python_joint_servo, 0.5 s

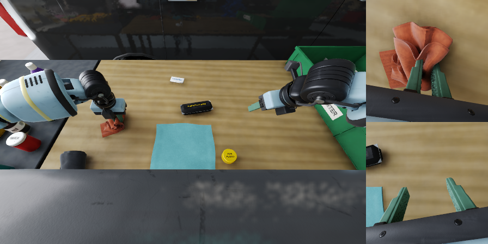R joints 114 69 -97 129 -114 70 54, 467 -287 140, 42 7 -91, 18 -98 1, 65. L joints 97 52 -91 105 -108 82 59, 485 291 28, 5 9 -99, 8 -99 -9, 16. Torso joints 440. Base. Head 0 58. Camera 163 0 518, 53 0 -85, 0 -100 0
right.servo_j([1.987, 1.197, -1.689, 2.244, -1.987, 1.224, 0.949])
right.gripper.move(0.065)
left.servo_j([1.701, 0.912, -1.589, 1.825, -1.888, 1.436, 1.032])
left.gripper.move(0.016)
torso.move(0.440)
base.move(0.000, 0.000, 0.000)
head.move(0.002, 1.010)

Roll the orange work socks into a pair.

right.servo_j([1.988, 1.196, -1.688, 2.242, -1.985, 1.224, 0.947])
left.servo_j([1.699, 0.899, -1.582, 1.813, -1.869, 1.434, 1.028])
left.gripper.move(0.012)
